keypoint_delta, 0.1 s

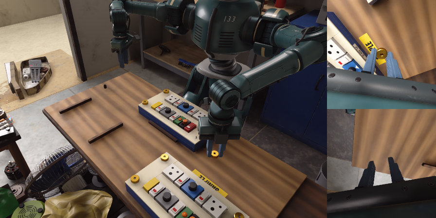R -184 533 1038, 0 100 -1, -32 0 -95, 31. L 152 563 516, 1 100 -1, 100 -1 0, 23. Base. Camera 672, 0 61 79, 100 0 0

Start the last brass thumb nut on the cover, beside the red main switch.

R500500500 L484501542476499508525499491
